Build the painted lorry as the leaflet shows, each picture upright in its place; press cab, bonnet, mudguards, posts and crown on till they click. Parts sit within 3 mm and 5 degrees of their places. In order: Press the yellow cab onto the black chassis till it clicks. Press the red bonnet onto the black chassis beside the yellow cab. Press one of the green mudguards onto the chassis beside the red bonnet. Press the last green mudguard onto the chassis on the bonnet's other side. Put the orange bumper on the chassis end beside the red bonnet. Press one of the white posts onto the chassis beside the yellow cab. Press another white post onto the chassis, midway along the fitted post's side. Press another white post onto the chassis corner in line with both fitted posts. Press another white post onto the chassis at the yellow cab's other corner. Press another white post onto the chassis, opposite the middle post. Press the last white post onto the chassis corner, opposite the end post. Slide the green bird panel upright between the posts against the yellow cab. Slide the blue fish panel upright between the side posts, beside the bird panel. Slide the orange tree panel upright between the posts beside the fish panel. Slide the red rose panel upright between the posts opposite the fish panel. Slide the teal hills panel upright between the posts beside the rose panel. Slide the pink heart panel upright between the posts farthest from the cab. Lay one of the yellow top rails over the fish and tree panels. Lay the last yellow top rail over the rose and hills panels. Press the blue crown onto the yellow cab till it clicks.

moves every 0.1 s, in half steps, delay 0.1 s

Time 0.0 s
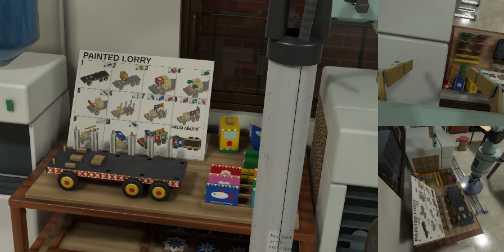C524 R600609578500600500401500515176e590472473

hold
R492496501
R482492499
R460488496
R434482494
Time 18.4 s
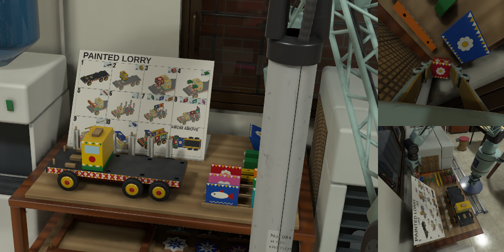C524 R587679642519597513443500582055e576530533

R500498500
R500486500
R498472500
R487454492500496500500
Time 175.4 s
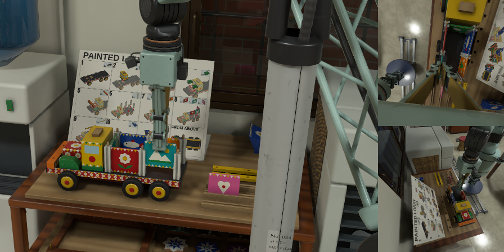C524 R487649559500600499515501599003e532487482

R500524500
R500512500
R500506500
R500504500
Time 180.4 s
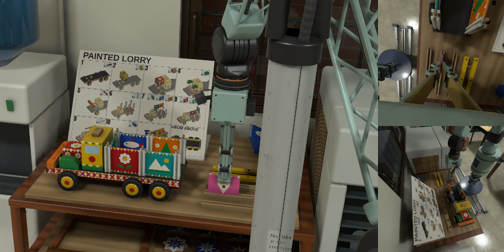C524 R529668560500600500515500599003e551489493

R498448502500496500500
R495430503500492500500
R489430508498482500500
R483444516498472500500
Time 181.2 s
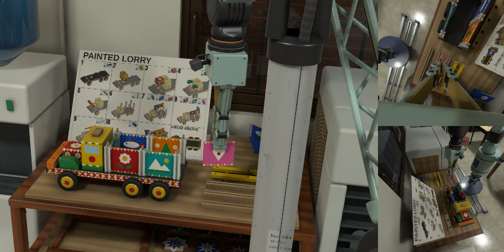C524 R524646564500600500484500599003e552481482

R477470515500464500500
R478470511500464500500
R476474510500464500500
R476478508500464500500
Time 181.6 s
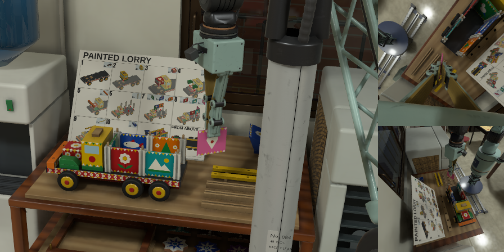C524 R520639567500600500457500591003e551480481

R476480508500464500500
R479482507500466502500
R477484507500466502500
R475486506500464500500
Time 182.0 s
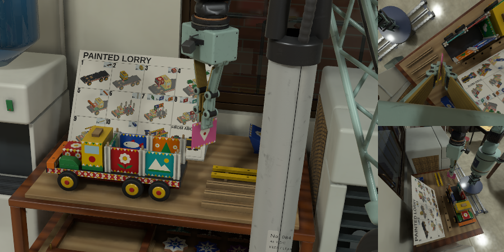C524 R515635568500600500435500576003e549480480

R475488502500464500500
R475490502500464500500
R475492502500464502500
R475496502500466502500
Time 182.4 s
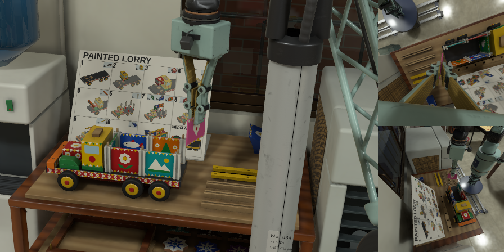C524 R509632569500600500416500554003e547480479

R476498498500466500500
R474498498502464500500
R474500498502466500500
R478500499500470502500
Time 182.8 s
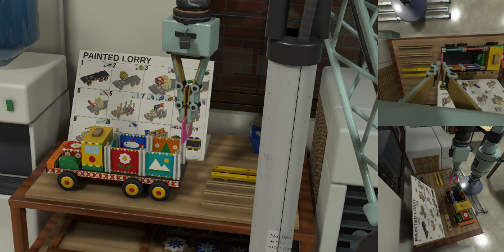C524 R503632569500600500404500530003e544481479

R484502500500480502500
R490502498500488502500
hold
R498500500500498500500
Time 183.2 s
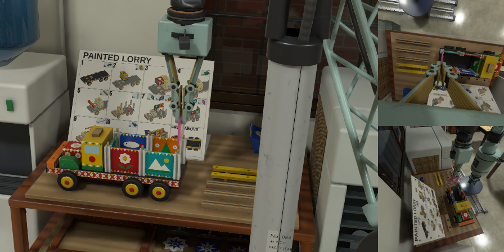C524 R500632568499600500401499516003e542482479

R500500500
hold
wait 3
R500506500
R502514500
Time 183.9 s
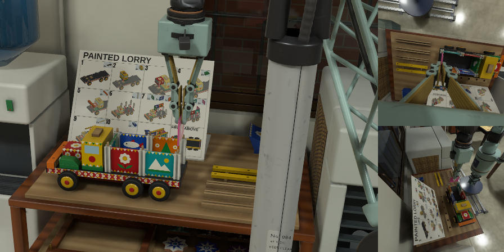C524 R500632568500600500401500516003e542482479

R502520500
R500524500
R500526500
R500528500
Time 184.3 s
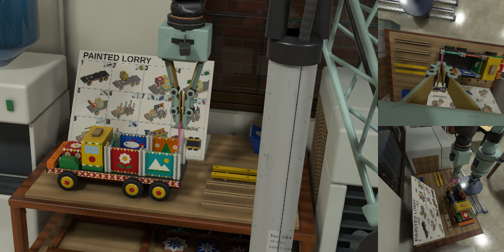C524 R500637569500600500401500516003e541484482

R500536500
R500546500
R500556500
R500554500
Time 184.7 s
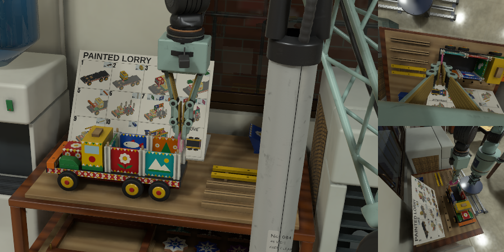C524 R500644569500600500401500516003e540486485

R500540500
R500526500
R500512498
R500506500
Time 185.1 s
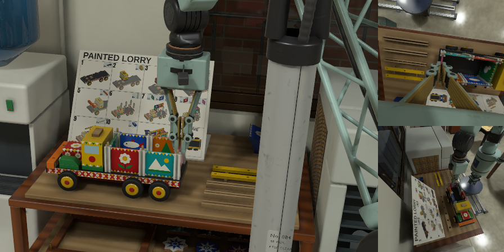C524 R500654569500600500401500516003e538490489

hold
R500502500
hold
hold
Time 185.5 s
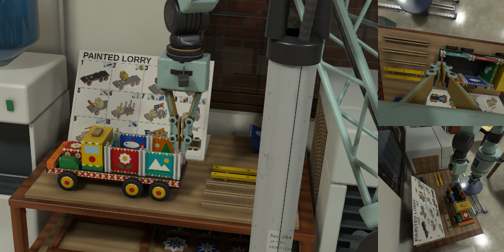C524 R500654569500600500401500516003e538490489

R500502500500498500510
R500502500500498500506
hold
hold
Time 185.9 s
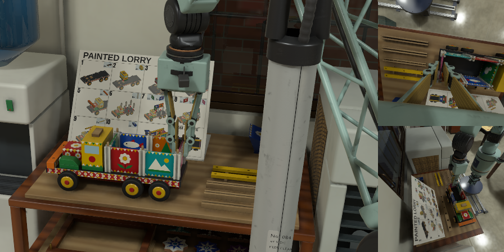C524 R500655568500600500401500515016e538490489

R500492500
R500480500
R502462500500502500500
R506442499500506500500
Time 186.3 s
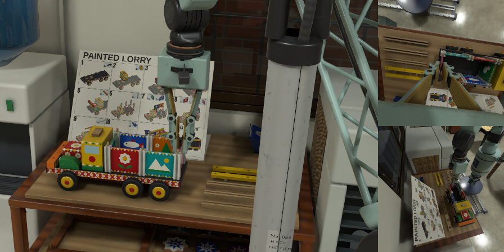C524 R501652569500600500401499515012e538489488

R518444499500514500515
R532466501500524500500
R542494504498532500500
R546510505498536500500
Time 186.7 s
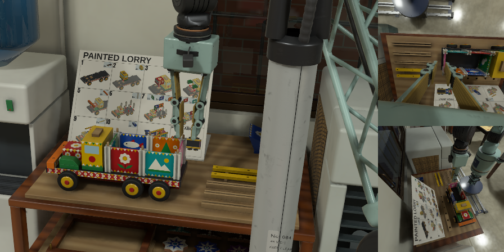C524 R505642569499600501404499528027e542484483

R545516507498536500500
R545518511500536498500
R542522515500536498500
R540524514500538498500
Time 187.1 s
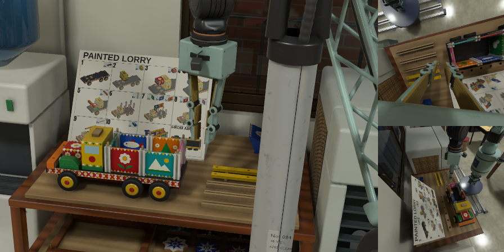C524 R515646571499600500416499554027e547484485

R542526519500538498500
R540526518500536500500
R539528520500536500500
R541530523500536498500
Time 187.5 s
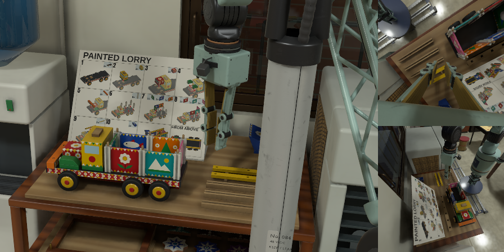C524 R524651575499600500435500576027e551487490

R539530522500536498500
R537530524502536498500
R537530524502536498500
R537532524502538498500
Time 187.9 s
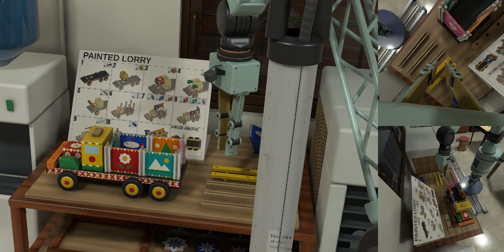C524 R533658580500600500458500591027e554491497

R536534526502538500500
R536532528502536500500
R538534528500536498500
R536534526500536498500
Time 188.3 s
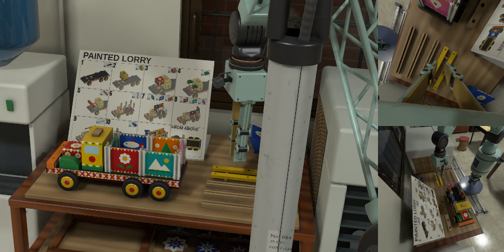C524 R541665586499600499486500599027e558496503

R533532525502534498500
R531528523502530500500
R522520516502522500500
R515512508502514498500
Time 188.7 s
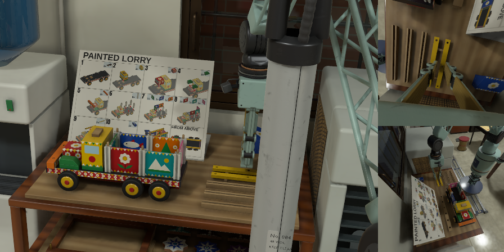C524 R548672591499600499511501599027e562502510

R505506505
R502502502502502498500
hold
R500500500
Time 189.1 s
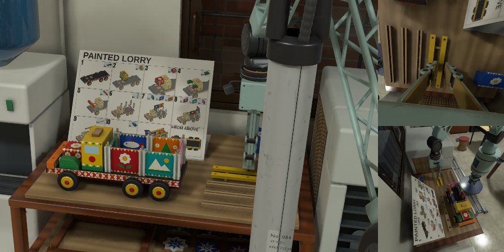C524 R549673592500600500516500599027e563503511

hold
hold
hold
R500512500
R500524500
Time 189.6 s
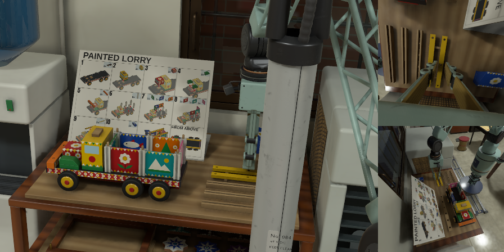C524 R549673592500600500515500599027e562503511

R500530500
R500522498
R500512500
hold
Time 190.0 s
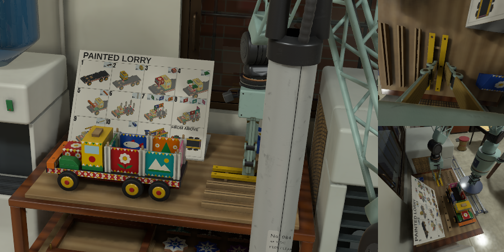C524 R549679592500600500515500599027e562506514

R500500500
R500500500500500500482
hold
hold
hold
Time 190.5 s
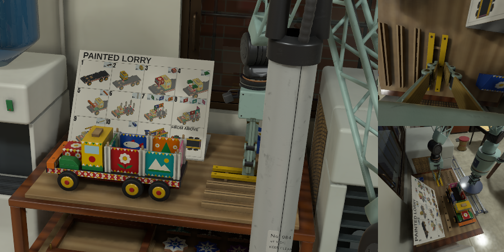C524 R549679592500600500515500599017e562506514

R500498500
R500488500
R498476500
R488454498
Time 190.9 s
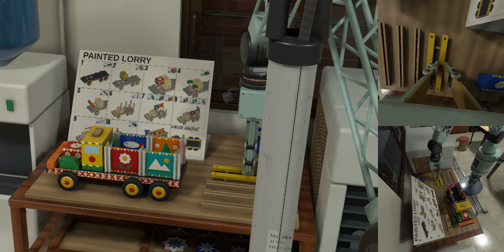C524 R549678592500600500515500599017e562506514

R474440500
R449436500
R424446504
R410450504
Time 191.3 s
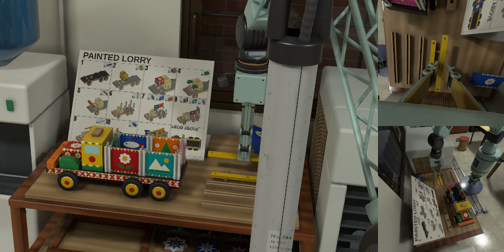C524 R543666592500600501516499599017e560500508

R409450502
R409450500
R409452498
R408456494
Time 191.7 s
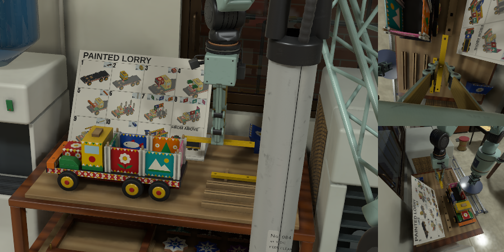C524 R524655592501600500515499599017e549498503

R408456492
R406458490
R407462484
R410468480
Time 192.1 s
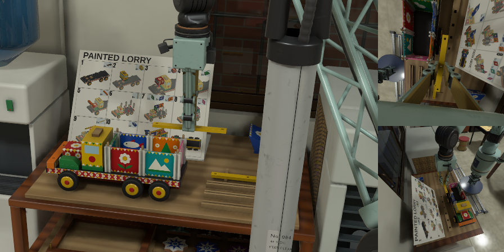C524 R503645590501600500515500599017e540497498

R415472477
R431480475
R447492478
R466508485
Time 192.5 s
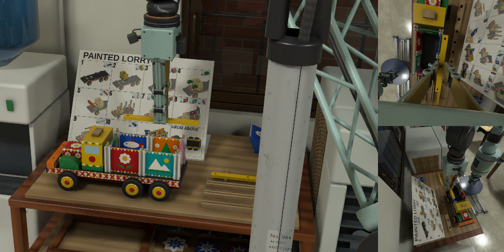C524 R485639585501600500515499599017e531496494

R481522491
R492524497
R498514500
R500506500
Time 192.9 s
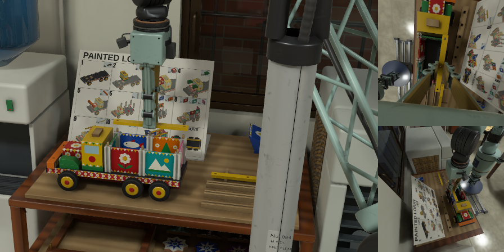C524 R480642583501600500515500599017e528498494

hold
hold
hold
R500502500
hold
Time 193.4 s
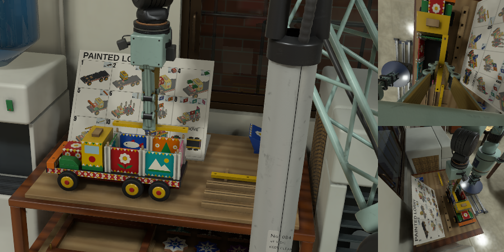C524 R480643583500600500515500599017e528498494

hold
hold
R500502500
R500506502500500502500
R500512502
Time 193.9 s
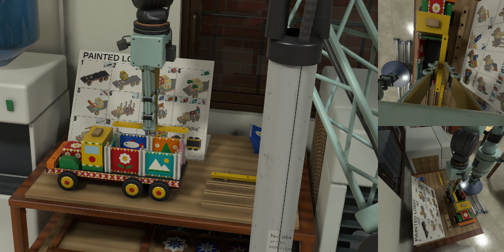C524 R480644583500600500515500599017e528498494

R500518502
R500520500
R500518500
R500510500502500500500
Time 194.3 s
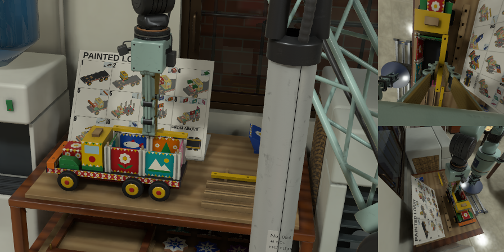C524 R480648583499600500515500599017e528499496

R500504500
hold
hold
R500500500500500500510
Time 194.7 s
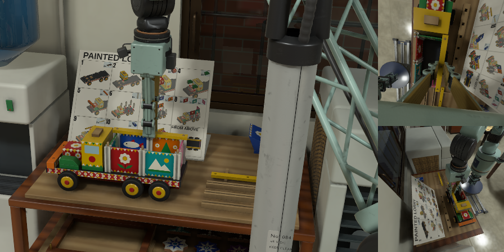C524 R480648583500600500515500599017e527500496

R500500500500500500508
hold
hold
R500498500
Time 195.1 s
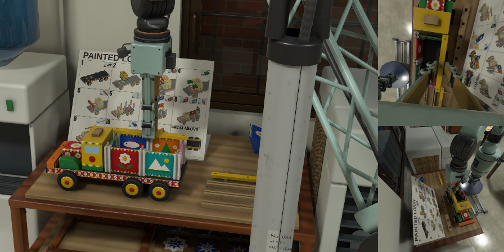C524 R480648583500600500515500599025e527500496

R500488500
R502478500
R514474500
R533478499
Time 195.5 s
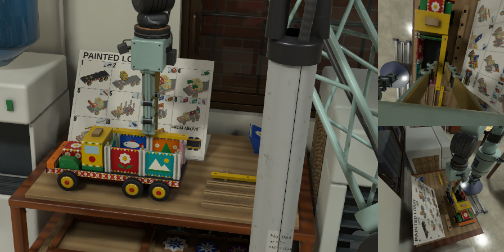C524 R480645583500600501515499599025e528499495

R561482497
R583482499
R596486497
R602492498
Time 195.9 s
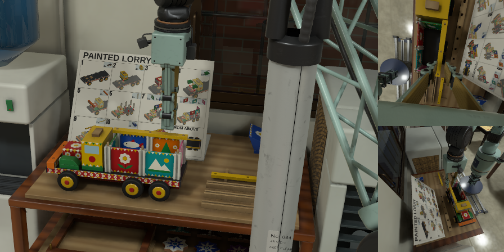C524 R495641583499600501515499599025e535493492

R604500498
R604508498
R599518499
R600526497
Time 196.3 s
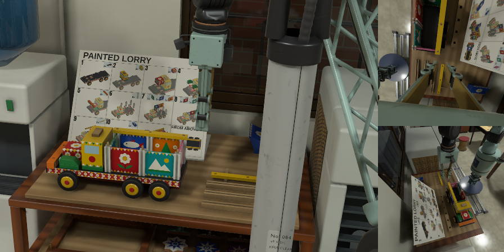C524 R517642582498600501515499599025e548488491

R597536499
R594544496
R581558498
R569570501
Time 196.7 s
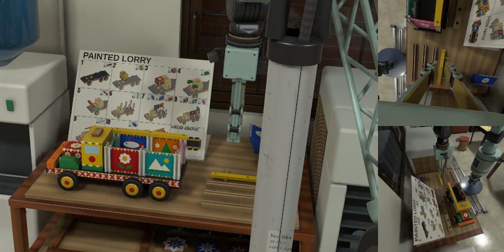C524 R538650582498600500515500599025e558488494

R547580499
R529578498
R510566498
R502548500
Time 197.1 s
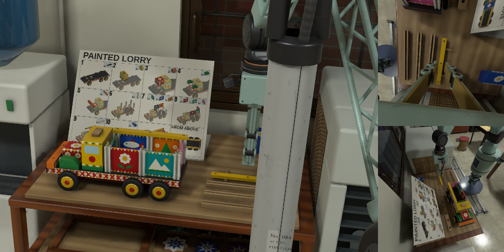C524 R547667582499600500515501599025e563495502

R500530500
R500516500
R500506500
hold
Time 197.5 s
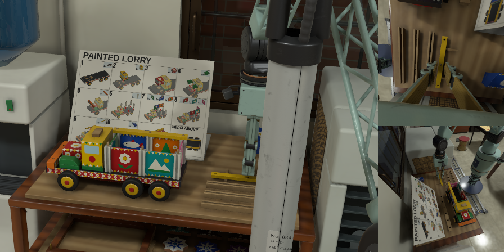C524 R548673582499600500515500599025e562498506

hold
hold
R500512500
R500526500
R500530500
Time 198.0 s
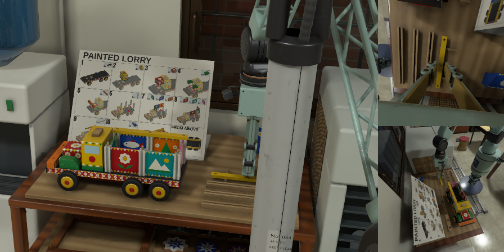C524 R548674582500600500515500599025e561499507

R500522498
R500510500
hold
hold
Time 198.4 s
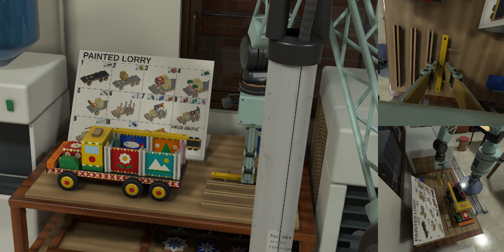C524 R548679582500600500515500599025e561502510

R500500500500500500484
hold
hold
hold
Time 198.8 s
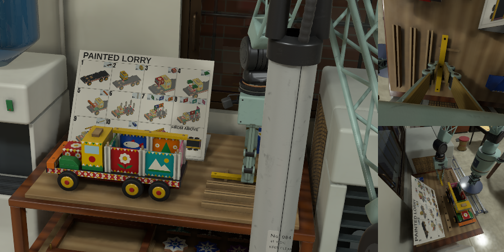C524 R548679582500600500515500599017e561502510

hold
hold
R500492498
R500480500
R498456500
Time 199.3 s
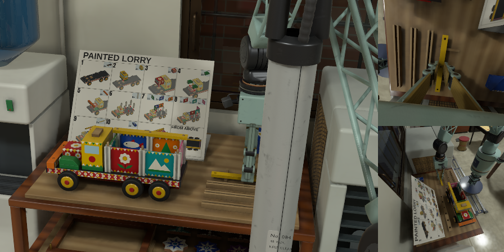C524 R548678582500600500515500599017e561501509

R498430500
R492408497
R486396496
R473398492
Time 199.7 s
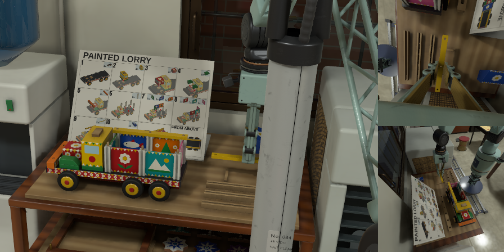C524 R546661581499600501515499599017e562493501

R455404487
R434422482
R415442475
R401462472
